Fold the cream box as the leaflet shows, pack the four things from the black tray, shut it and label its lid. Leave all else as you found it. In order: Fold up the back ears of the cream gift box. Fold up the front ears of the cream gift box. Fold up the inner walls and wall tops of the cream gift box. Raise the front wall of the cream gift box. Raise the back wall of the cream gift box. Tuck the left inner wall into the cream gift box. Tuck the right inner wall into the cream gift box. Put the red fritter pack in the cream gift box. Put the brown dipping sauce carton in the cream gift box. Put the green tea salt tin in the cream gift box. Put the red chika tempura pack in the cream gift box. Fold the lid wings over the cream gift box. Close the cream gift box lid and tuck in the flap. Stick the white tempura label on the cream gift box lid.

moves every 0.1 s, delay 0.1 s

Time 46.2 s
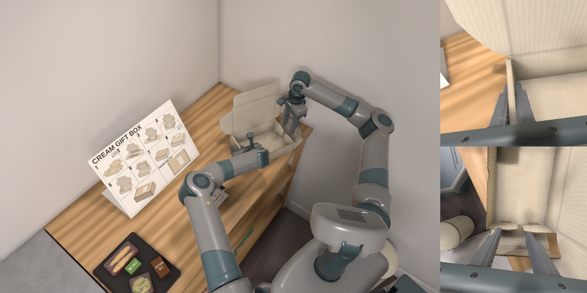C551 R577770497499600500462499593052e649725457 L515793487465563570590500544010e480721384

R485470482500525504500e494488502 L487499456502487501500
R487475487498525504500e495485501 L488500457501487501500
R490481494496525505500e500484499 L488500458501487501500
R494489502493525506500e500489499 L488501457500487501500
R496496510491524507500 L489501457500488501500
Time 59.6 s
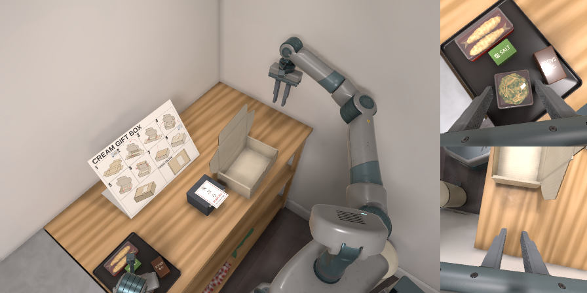C551 R564745512496600494417500555030e626705461 L431793331488595528592500538088e424726229

hold
L501499499501500500497
L501491499
L501475500
L505464510500499500500
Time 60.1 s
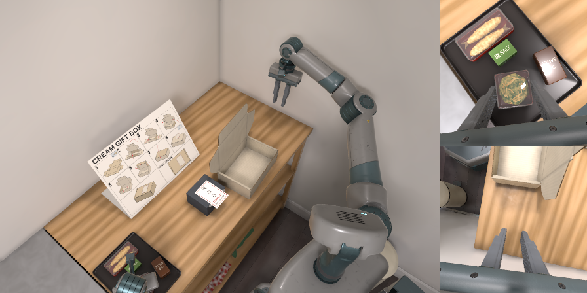C551 R564745512496600494417500555030e626705461 L431793332488595529592500538069e424726228

L511462525500497500500
L518469541499495500500e473479561
L523476552499494500500
L529481556500493500500
R501499499 L535484555500493500500
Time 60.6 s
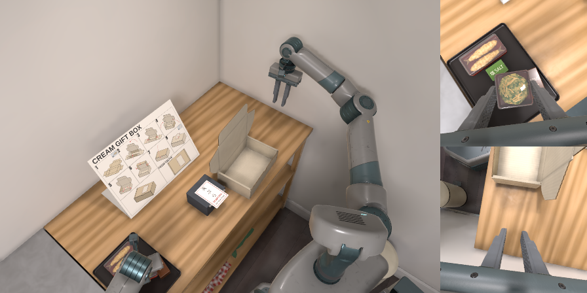C551 R564745512496600494417500555030e626705461 L436779344487595528590500543069e416719245

L541486551501493500500
L545488547501493500500
L549489544501493500500
L551489543500493500500e507476589
L552490541500493500500
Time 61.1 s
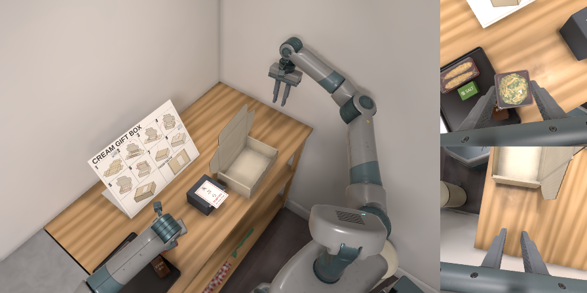C551 R564745512496600494417500555030e626705460 L453773366483595526585500553069e410710283

L553490541500493500500
L552490540501493500500
L552490541501493500500
L551492542501493499500
L550494543500492499500e540487570
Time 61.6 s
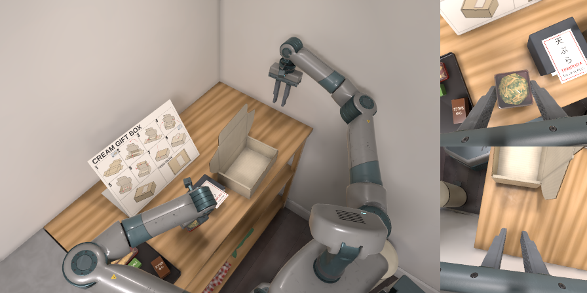C551 R565745512496600494417500555030e626705461 L475769385480595524579501562069e419700320

L548497545501491499500
L547498546501490500500
L545500547501490500500
L544502548501490500500
L541503550501490500500
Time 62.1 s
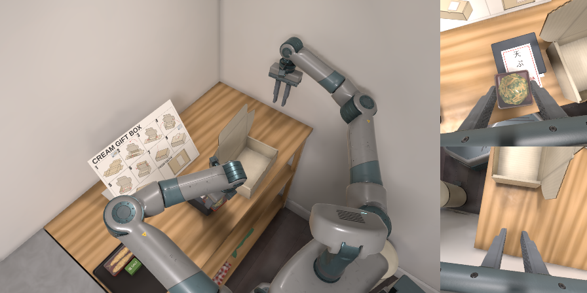C551 R565745512496600494417500555030e626705461 L496768406477595521569501572069e438696350

L538504553501491500500
L532504556501492499500e549507540
L527504559501493499500
L521503562502495500500
L517504564502496500500
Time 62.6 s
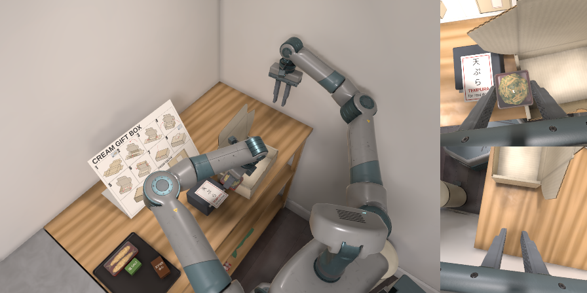C551 R565745512496600494417500555030e626705460 L512770430475595517559501581069e460698370

L512503552
L506501531
L500499512
L498498502501500500500
hold
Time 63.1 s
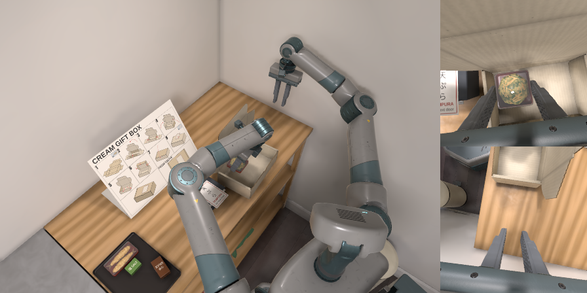C551 R565745512496600494417500555030e626705461 L517772449474595517555501583069e473702378

L499499499501500500500
hold
hold
hold
hold
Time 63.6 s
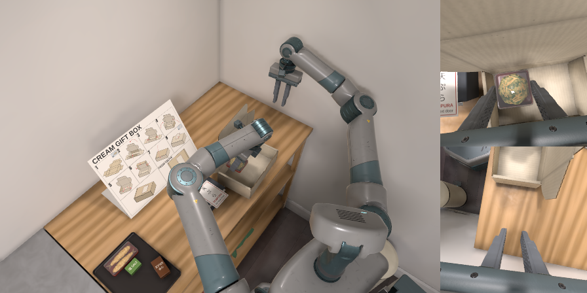C551 R565745512496600494417500555030e626705460 L517772449474595518555500583069e473702378

hold
L499498498
hold
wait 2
L497517500
L495535501e499522505
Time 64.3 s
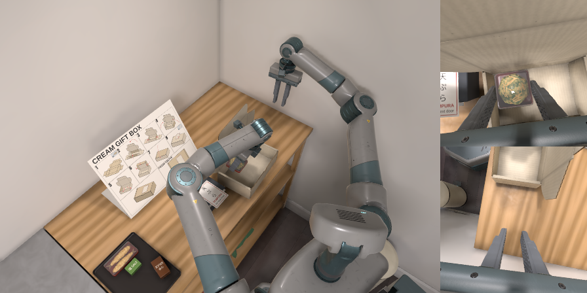C551 R565745512496600494417500555030e626705460 L516771449474595518555500583069e473702378

L494548502e498528505
L494547502e499528505
L497540500e500524504
L499530499500500500500e501519503
L500518498e502515503
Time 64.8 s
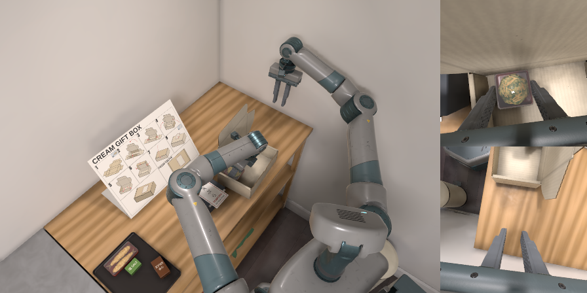C551 R565745512496600494417500555030e626705461 L514790450474595517555500583069e472711379

Le502508502
hold
hold
L500500498500500500508
hold
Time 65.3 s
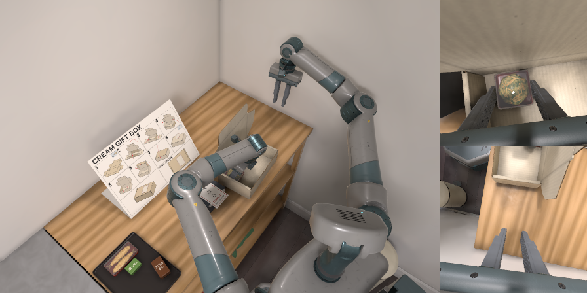C551 R565745512496600494417500555030e626705461 L514793450474595517555500583069e472714380

hold
hold
L500496499
L500482499
L501466498
L505450495
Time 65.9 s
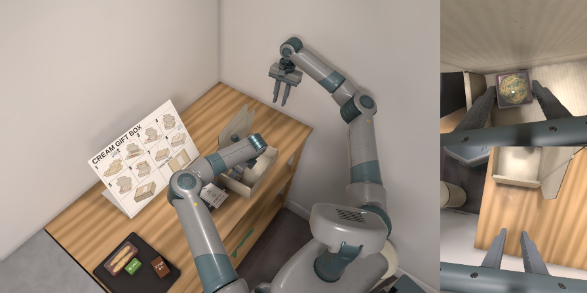C551 R565745512496600494417500555030e626705461 L514791450474595517555500583077e472714380

L508443490
L505449475499500498500e492470490
L498461460497501495500e477476483
L488477447495501493500e460486475
L480489440494502492500
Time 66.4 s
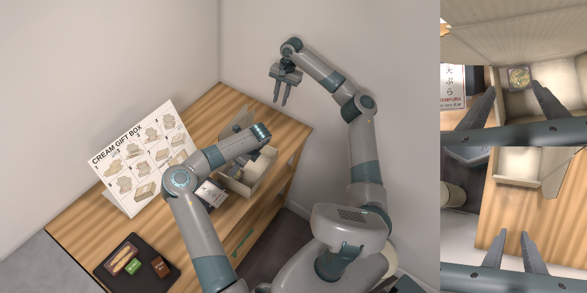C551 R565745512496600494417500555030e626705461 L516771441477596516556500583077e469701376

L473496438495503493500
L469499439495503494500
L464498441496504496500
R501499498501500500500 L461497443497505497500
L458497445497506498500e453501451
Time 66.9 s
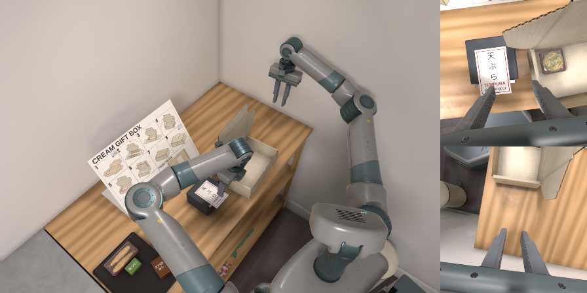C551 R564745512496600494417500555030e626705461 L505769418486598511559499581077e446700360

L457498446498506499500
L456500447498505499500
L456502447498505499500
L455505447498505499500
L456507448499506500500
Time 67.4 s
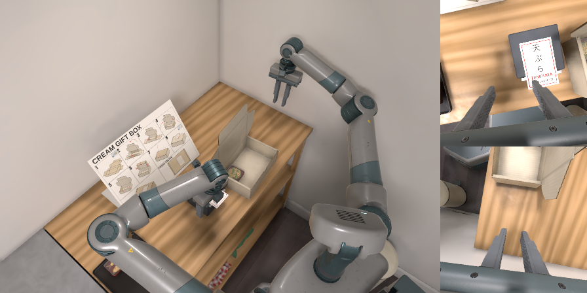C551 R565745512496600495417500555030e627705460 L487768395489599511566499575077e427701337

L456510448499505500500
L456511449499505500500
L456512449499505500500e477516429
L456512450499505500500e481515426
L456512450500505501500
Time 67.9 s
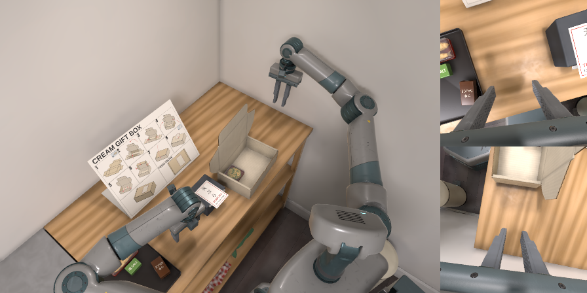C551 R565745512496600495417500555030e627705460 L468772373491599511572499569077e413708307

L456512450500505501500
L456512450500505501500
L459512453499505500500
L472508466
L486504482
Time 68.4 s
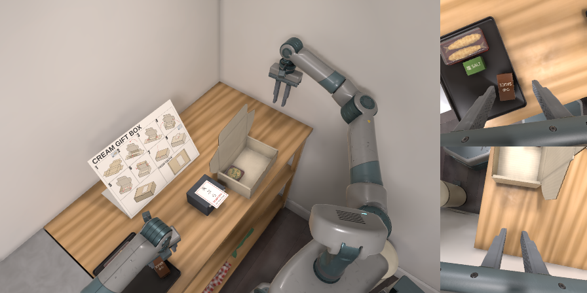C551 R565745512496600495417500555030e627705460 L449778352491599512577499563077e410716272

hold
hold
hold
hold
hold
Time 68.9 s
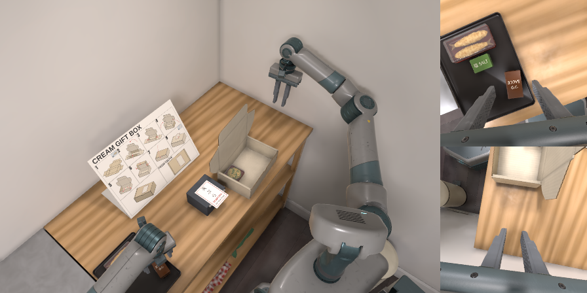C551 R565745512496600495417500555030e627705461 L445779348491599511578500562077e411718266

hold
L501499500
hold
hold
hold
L500507499500500500481
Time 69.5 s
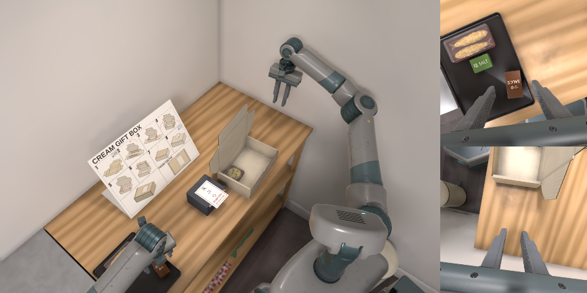C551 R565745512496600495417500555030e627705461 L446779348491599511578500562077e411718266

L500516499
L500522499
L501524499
L501524499
L500523499
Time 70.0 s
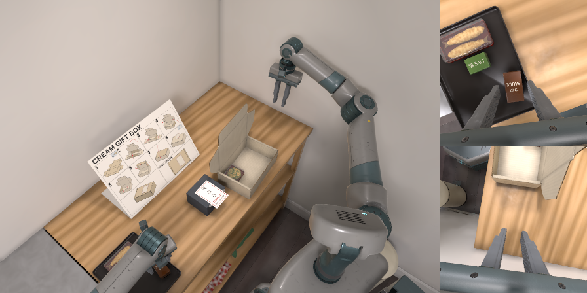C551 R565745512496600495417500555030e627705460 L445787348491599511578500562058e410721266

L500516499501501500500e501505501
hold
L500502499
L501500499
hold
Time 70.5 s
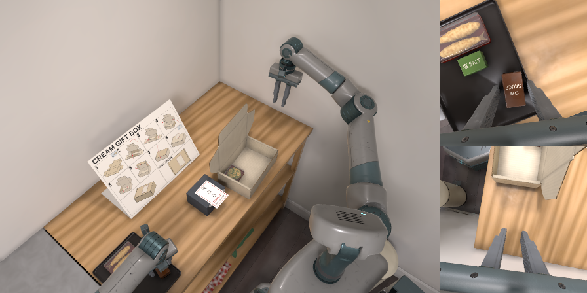C551 R565745512496600495417500555030e627705460 L445792348491599511579500562058e410723266

L501499499500500500479
hold
hold
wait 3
L500497499
L501483500
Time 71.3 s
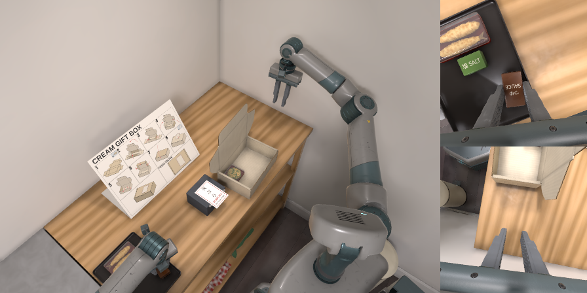C551 R565745512496600495417500555030e627705460 L445792347491599511579500562039e410723265

L503468503
L513462514500498501500
L525465527500497501500
L536473539500496500500
L542479545500495500500e503479579
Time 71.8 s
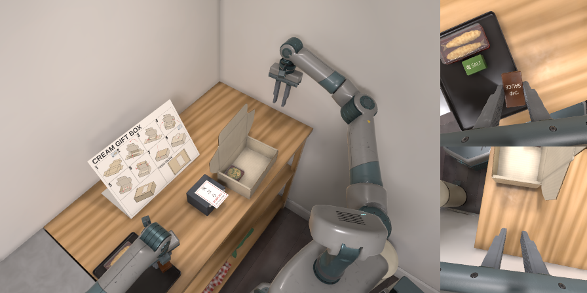C551 R565745511496600495417500555030e627705460 L449781352491599511578500563039e410718273

L544484547500495500500e508479581
L545484547500495500500e513478579
L545484547500495500500
L545485547500494499500
R500498499 L545486548501494499500
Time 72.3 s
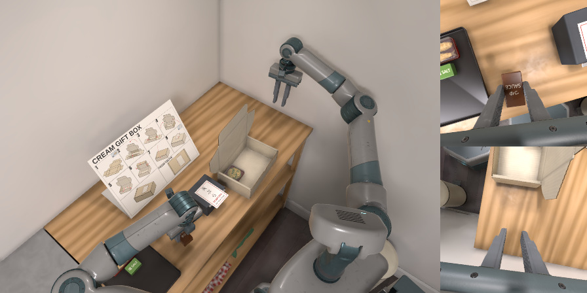C551 R565745512496600495417500555030e627705460 L467774372490599510573501569039e413708307

L546487548501495500500
L547488547501495500500
L548490546501495500500
L548494545501494499500
L549497544501494500500e543492555
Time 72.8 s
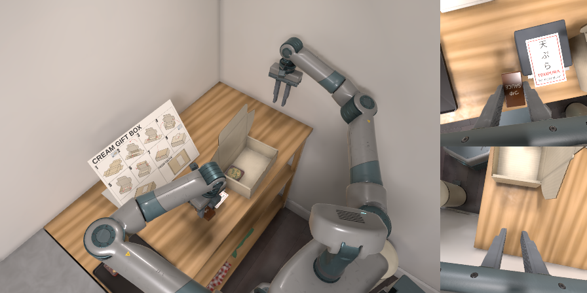C551 R565745512496600495417500555030e627705460 L485769392489599509567501574039e427702337

L550499543501494500500
L550500543501495500500
L549501544501495499500
L547502546501496499500
L545502548501496500500
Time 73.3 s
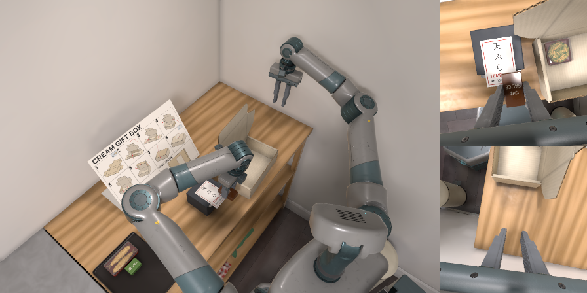C551 R565745512496600495417500555030e627705460 L509768414488599507560501580039e447700361

L543502551
L540503553502498500500
L538503554e556507531
L537503554502499500500e559508528
L534502551501499500500e560508525
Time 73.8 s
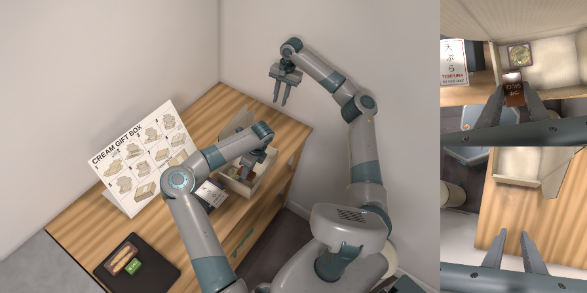C551 R565745512496600495417500555030e627705460 L527770437488599507556501583039e470702377

L524501536
L511500518
hold
hold
hold
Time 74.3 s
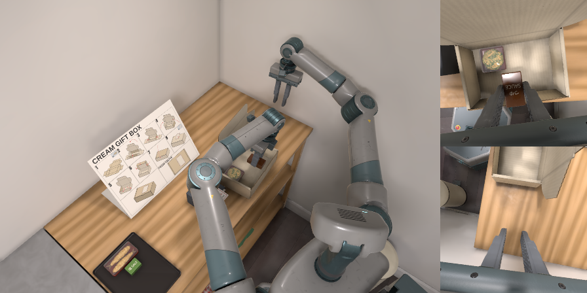C551 R565745512496600495417500555030e627705460 L537771451488599507555501584039e487704384

L500499499
L501499499501500500500
L500509499
L500526499
L500541498
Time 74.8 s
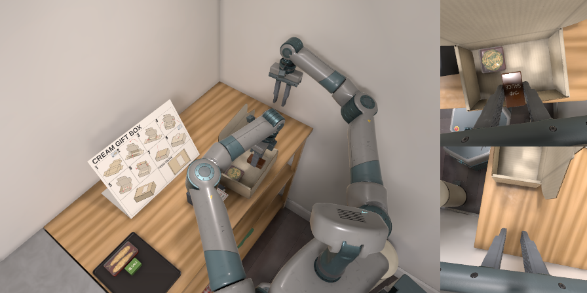C551 R565745512496600495417500555030e627705460 L537771451488599508555500583039e486704384

L500547498
L500543498
L500535498e502520503
L500523498
L500511499
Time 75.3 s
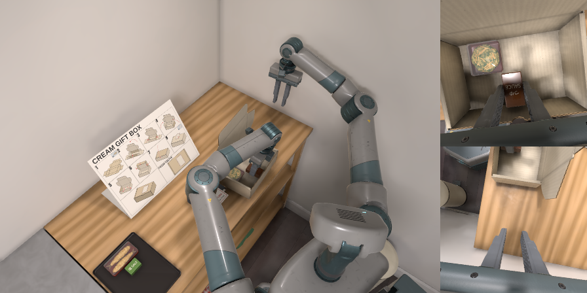C551 R565745512496600495417500555030e627705460 L537790451488599508555500584039e485715385

L500503499
hold
hold
L500500499500500500508
hold
hold
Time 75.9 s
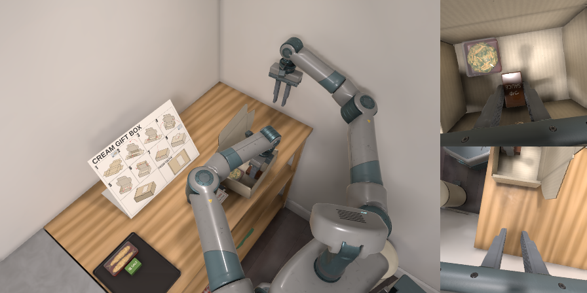C551 R565745512496600495417500555030e627705460 L537792451488599508555500583039e485717385

hold
L499496498
L500482498
L499465498
L499447498
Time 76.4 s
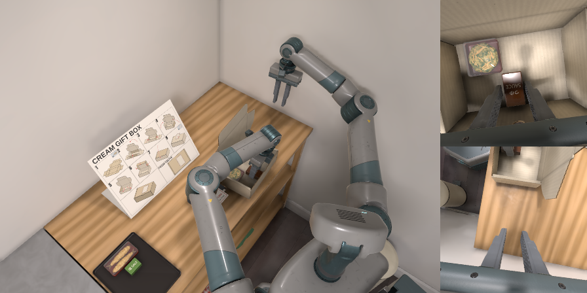C551 R565745512496600495417500555030e626705460 L537790451488599508555500583047e485716385

L496440494
L485450482e483470489
L471467467500500501500e464475482
L458483456
L453493451501500501500
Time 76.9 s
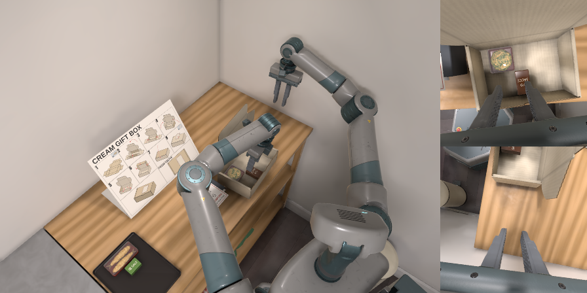C551 R565745512496600495417500555030e626705460 L531770444487599509555500583047e479703381

L452498448
L452499447500501501500
L453499447
L454498446e449497460
L454497446499501500500e451497457
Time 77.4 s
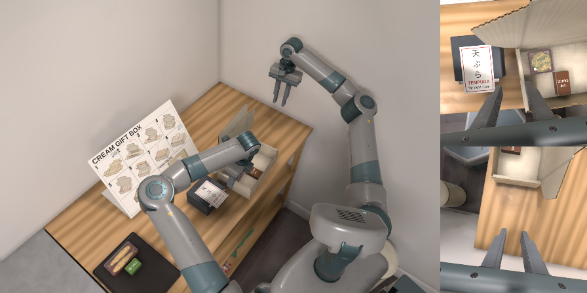C551 R565745512496600495417500555030e627705460 L511769423486599510556499583047e454701367

L454496445498501499500e452498453
L453497446498502499500
L453499447
L451501449498501499500
L449503451498501499500
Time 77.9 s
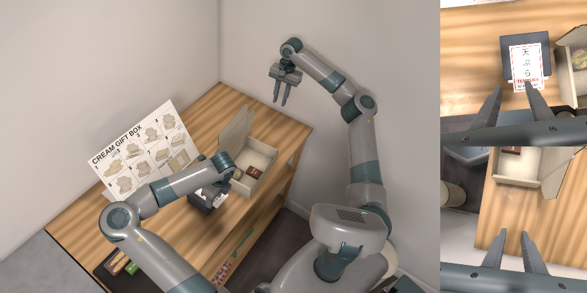C551 R565745512496600495417500555030e627705460 L491768400488599510558499582047e433700345

L447506454
L445508457499501500500
L444509459499501500500e471514434
L444510460e475513432
L444510460500501500500
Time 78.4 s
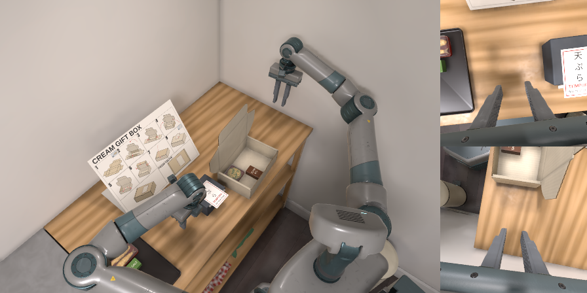C551 R565745512496600495417500555030e627705460 L467771381489599509559499581047e417705317

L444510460500501501500
L443511460500501501500
L443511461499501501500
L443510461
L444510461500501500500
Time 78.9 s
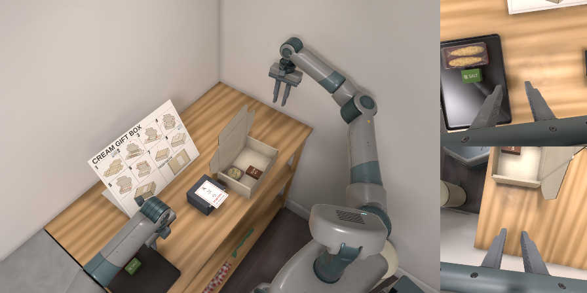C551 R565745512496600495417500555030e627705460 L442776364489599509560500580047e410712286

L444510461500501500500e504512439
L447509463500501501500
L463506473
L481503486
hold
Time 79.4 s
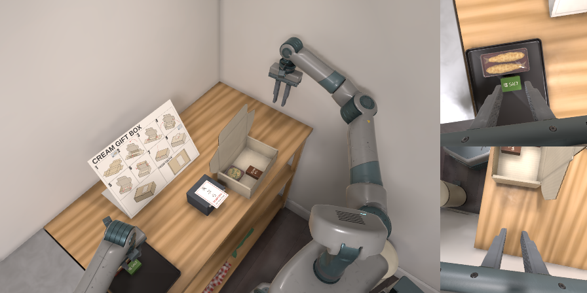C551 R564744512496600495417500555030e627705460 L421780349489599509562499579047e412718261

hold
hold
hold
hold
L501507499500500500521
L501516499
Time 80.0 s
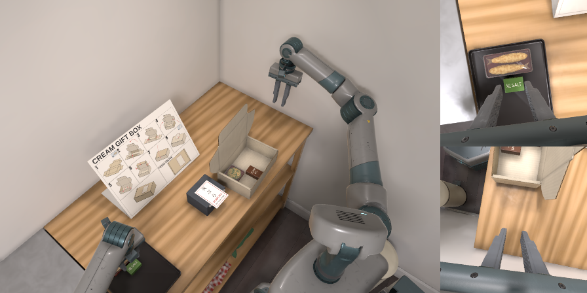C551 R564745512496600495417500555030e626705460 L421780349489599509561500579047e412718259

L501523499
L500525499
L500525499
L501524499
L501517499
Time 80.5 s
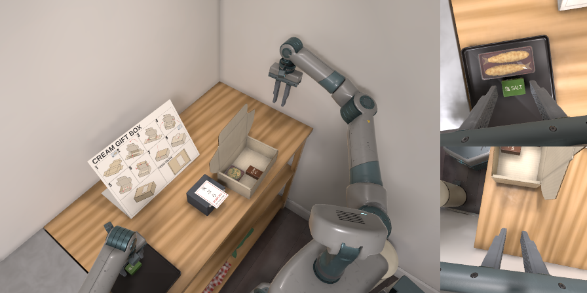C551 R564745512496600495417500555030e626705460 L421788349489599509562500579068e412722259

hold
hold
hold
hold
L501499499500500500479
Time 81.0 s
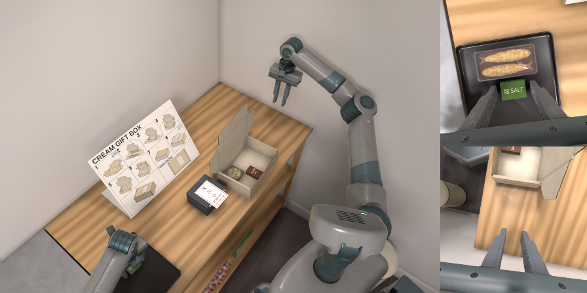C551 R564745512496600495417500555030e627705460 L421794349489599509562500579068e412724259

hold
hold
hold
L501490499
L501475500
L510464506
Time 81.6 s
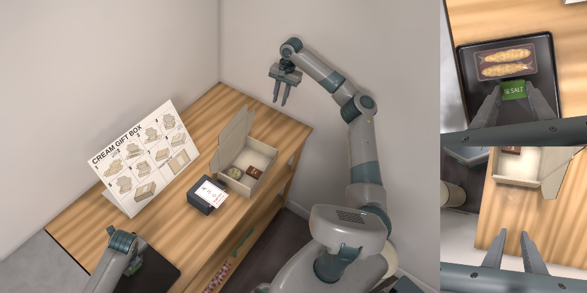C551 R564745512496600495417500555030e627705460 L421793349489599509562500579050e412723259

L525463516e496483526
L540471526e494482542
L550478533500499500500e495482556
L554483536e497482562
L557486537
